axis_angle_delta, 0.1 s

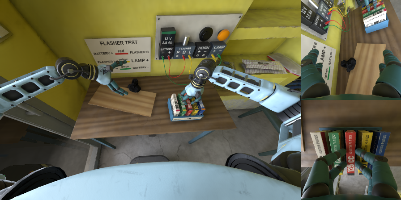R 434 -248 128, -1 -1 -100, 1 -100 1, 20, tips 18 -18 130, 19 18 130, -19 18 130, -19 -18 130. L 506 104 255, 36 -71 -61, -86 0 -50, 112, tips 19 79 124, 19 -78 123, -19 -79 123, -19 79 123. Base. Head -4 56. Camera 125 -5 618, 55 -3 -83, -6 -100 0

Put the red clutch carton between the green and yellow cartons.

right position: -0.1 0.0 4.8; rotation: 0.22 -0.54 0.81 0.9; gripper: 2.7; thumb: 0.0 -0.5 0.0; index: 0.0 0.5 0.0; middle: 0.0 0.5 0.0; ring: 0.0 -0.6 0.0
left position: -0.1 0.0 0.0; rotation: 0.12 -0.99 0.07 0.1; thumb: 0.0 0.0 0.0; index: 0.0 0.0 0.0; middle: 0.0 0.0 0.0; ring: 0.0 0.0 0.0
base: 0.0 0.0 0.0
head: 0.0 -0.1
